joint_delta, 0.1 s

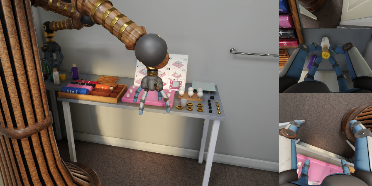R joints 98 67 -122 120 53 -77 -57, 409 -458 95, 0 0 -100, 0 100 0, 195, tips 0 -110 179, 109 0 179, 0 109 179, -109 0 179. L joints -32 71 114 121 -61 -81 -121, 454 457 169, 0 0 -100, -91 42 0, 43, tips 0 31 179, 31 0 179, 0 -32 179, -31 0 179. Torso joints 498. Base. Camera -559 -1001 653, 77 50 -40, 55 -84 2

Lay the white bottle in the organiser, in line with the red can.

R500499499499499501500500t500500500 L502490519482517517504501t500500500i501500500m500500500r499501500 T501 B500500500
